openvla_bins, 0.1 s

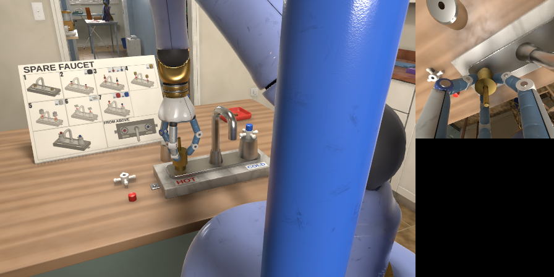R -73 33 805, 2 92 39, 78 23 -58, 32, tips 0 -23 146, 21 13 146, -21 12 147. Base. Camera 1290, -1 -91 -41

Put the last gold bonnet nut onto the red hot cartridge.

129 128 128 128 127 127 30 128 125 130 131 130 130 124 130 131 128 128 128
